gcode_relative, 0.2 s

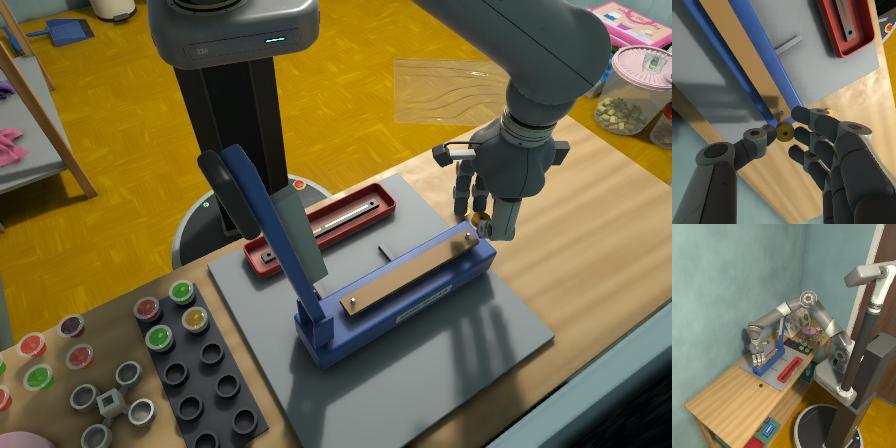R 550 325 151, -5 2 -100, -96 28 5, 22, tips 0 -22 175, 30 18 177, 0 23 179, -30 18 177. Base. Camera 893 -7 686, -58 17 -80, 28 96 0

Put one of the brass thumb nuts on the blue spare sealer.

G91 G1 X1.2 Y-1.1 Z-0.8 A0.0 B0.0 C0.0 S7.5
